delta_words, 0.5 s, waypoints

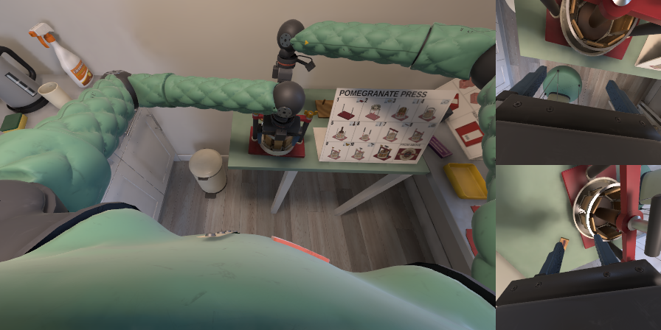R 132 531 606, -2 98 -19, -15 -19 -97, 56. L 102 545 395, 1 99 11, 100 0 -8, 110. Base. Camera 715, 0 88 48, 100 0 0

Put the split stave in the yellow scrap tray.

R left 58 down 14 away 58 tipaway 5 cw 19 tipright 3 L left 50 up 32 near 29 tipaway 0 B500500500
